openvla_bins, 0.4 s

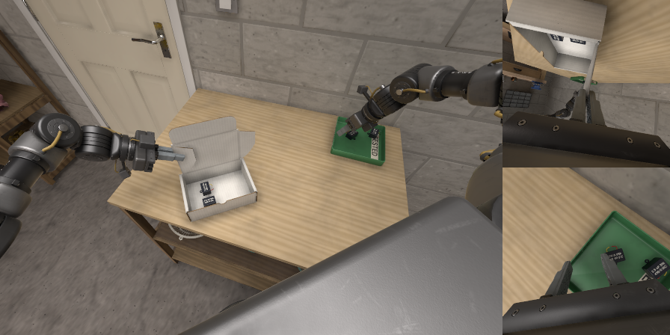R 359 -143 851, -23 27 94, 85 -42 33, 54. L -211 -35 668, 84 11 53, -27 -77 58, 5. Base. Head -24 53. Camera 665, 0 -61 -80

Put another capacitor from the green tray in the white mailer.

160 115 144 130 123 120 125 128 128 128 128 128 128 0 128 128 128 128 128
